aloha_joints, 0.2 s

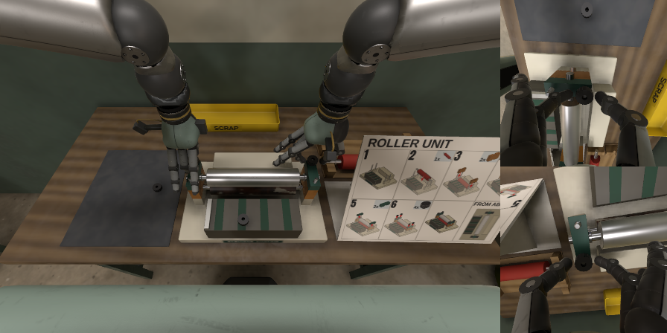R joints 128 34 -121 122 -67 23 88, 445 -163 136, -1 0 -100, 7 100 0, 34, tips 0 -27 145, 23 95 135, 0 25 146, -23 92 138. L joints 128 32 -120 122 -67 22 -5, 444 147 136, 0 1 -100, 100 -3 0, 33, tips 0 27 145, 23 -88 141, 0 -24 146, -23 -93 137. Torso joints 713. Base. Head 0 55. Camera 127 0 558, 57 0 -82, 0 -100 0
[2.230, 0.555, -2.087, 2.135, -1.166, 0.386, -0.082, 0.27, 0.000, 0.027, 0.145, 0.023, -0.088, 0.141, 0.000, -0.024, 0.146, -0.023, -0.093, 0.137, 2.242, 0.597, -2.113, 2.136, -1.168, 0.397, 1.535, 0.27, 0.000, -0.027, 0.145, 0.023, 0.095, 0.135, 0.000, 0.025, 0.146, -0.023, 0.092, 0.138, 0.713, 0.000, 0.000, 0.000, 0.000, 0.959]

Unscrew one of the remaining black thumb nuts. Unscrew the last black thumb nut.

[2.261, 0.540, -2.127, 2.141, -1.125, 0.394, -0.539, 0.28, 0.000, 0.028, 0.145, 0.023, -0.099, 0.133, 0.000, -0.025, 0.146, -0.023, -0.097, 0.134, 2.220, 0.602, -2.085, 2.131, -1.195, 0.390, 1.992, 0.28, 0.000, -0.027, 0.145, 0.023, 0.101, 0.130, 0.000, 0.026, 0.146, -0.023, 0.099, 0.132, 0.713, 0.000, 0.000, 0.000, 0.000, 0.959]
